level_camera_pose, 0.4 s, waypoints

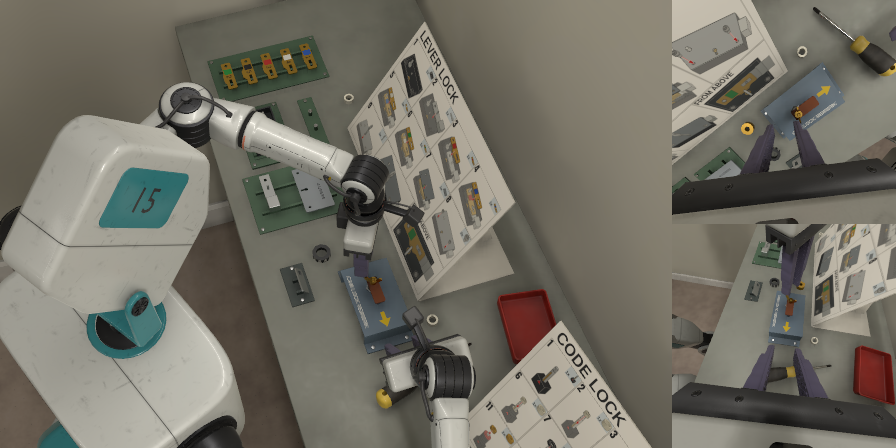R 96 1431 643, -18 82 54, 95 -1 31, 36. L 33 1466 830, 1 100 0, -20 1 -98, 36. Base. Camera 1546, -1 85 53, 100 1 0
R524858411482582554595499531036 L508866458501600500480501402036 B500500500

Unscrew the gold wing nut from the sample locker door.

L516866451499600500470500404036
